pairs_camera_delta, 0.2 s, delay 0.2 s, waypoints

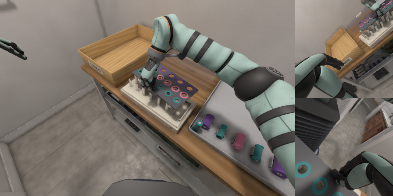R 16 -51 474, 14 52 84, -76 60 -24, 0, tips 13 33 104, 18 45 105, 4 45 105. L -410 -95 328, 1 61 79, -54 67 -51, 81, tips 13 10 103, 18 -89 104, 3 -90 105. Base. Head 3 40. Camera 1291, -1 -61 -79

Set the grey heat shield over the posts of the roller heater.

R: position x=-39 y=+5 z=-4 rotation rx=-0.1 ry=-6.6 rz=-8.0 thumb thumb_x=+6 thumb_y=+31 thumb_z=-17 index index_x=-2 index_y=-21 index_z=-11 middle middle_x=+0 middle_y=-8 middle_z=-5 | L: position x=+0 y=+0 z=+0 | base forward=+0 left=+0 turn_left=+0.0 | head pan=+0.4 tilt=+0.0
